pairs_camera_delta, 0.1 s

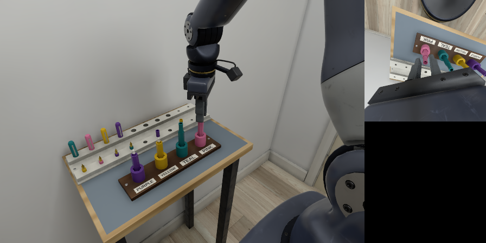R 53 -19 615, 3 82 57, -30 55 -78, 23. Base. Camera 434, -3 -82 -57

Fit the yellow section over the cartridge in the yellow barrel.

position x=-4 y=-22 z=-10 rotation rx=-0.7 ry=-22.4 rz=-15.5 | base forward=+0 left=+0 turn_left=+0.0
